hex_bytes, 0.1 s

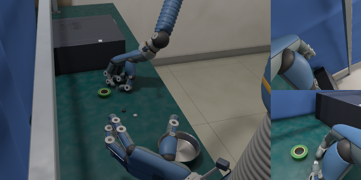R -82 760 1100, -25 89 -38, -84 0 55, 11, tips 29 49 176, 32 101 179, 11 70 120, -18 64 106. L 30 546 615, -9 -7 99, 100 3 9, 154, tips 26 17 196, 37 -167 199, 7 -168 200, -22 -169 194. Camera 765, 1 57 82, 100 -1 0

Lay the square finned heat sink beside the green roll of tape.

7EF7FB80A800800800EEA800800800800800800800800800800800800800800800800800800000800800800800800800800800800800800800
